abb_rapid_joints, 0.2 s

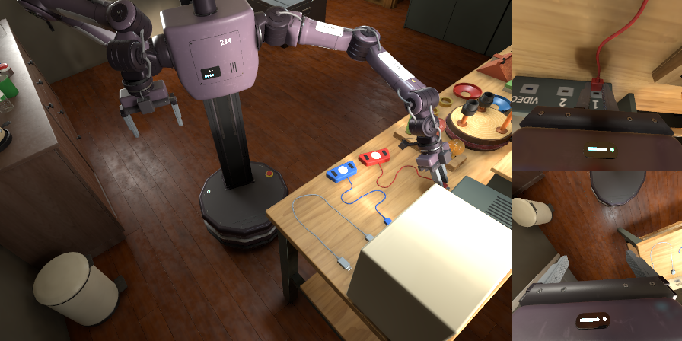R joints -10 141 39 120 -74 52 151, 382 -226 361, 0 0 -100, 0 100 0, 110. L joints 64 64 -75 58 -43 -14 101, 633 585 49, 51 23 -83, -41 91 0, 20. Torso joints 692. Base. Camera 1099 -103 891, -65 12 -75, 28 95 -10
T_ROB_R: MoveAbsJ [-10.2,141.4,39.0,119.9,-74.1,52.2,151.1], vmax, fine, tool0;
T_ROB_R: g_MoveTo 110.0;
T_ROB_L: MoveAbsJ [64.1,63.6,-74.8,58.1,-43.3,-13.6,100.7], vmax, fine, tool0;
T_ROB_L: g_MoveTo 19.8;
Set_torso [692.1];
Set_base [0.0,0.0,0.0];

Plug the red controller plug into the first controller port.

T_ROB_L: MoveAbsJ [64.5,62.6,-74.7,56.3,-43.4,-13.3,100.0], vmax, fine, tool0;
T_ROB_L: g_MoveTo 0.0;
